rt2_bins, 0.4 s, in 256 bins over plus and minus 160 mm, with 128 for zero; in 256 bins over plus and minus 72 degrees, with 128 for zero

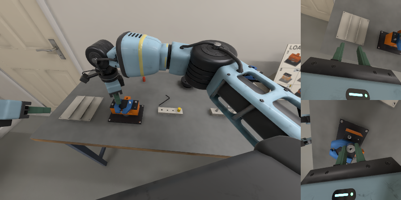R 540 54 106, 0 1 -100, 97 24 0, 24. L 498 313 161, 57 -15 -81, -26 -97 -1, 38. Base. Head -14 47. Camera 193 -19 447, 66 -16 -73, -24 -97 0

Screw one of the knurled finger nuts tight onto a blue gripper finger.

0 128 128 128 127 128 77 255 128 128 128 128 128 128 167 128 128 128 128 128
